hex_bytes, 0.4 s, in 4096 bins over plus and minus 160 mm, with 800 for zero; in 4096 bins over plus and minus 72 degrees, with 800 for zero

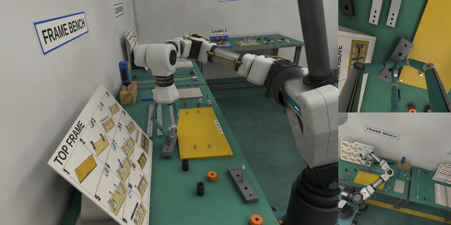R -32 461 705, 0 100 0, 98 0 -19, 3, tips 0 -7 199, 8 5 199, -7 4 199. Base. Camera 510, -3 46 89, 100 7 0

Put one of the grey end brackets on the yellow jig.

96683D7A87FE7FC8DCFFF800800800800800800800800800800800800
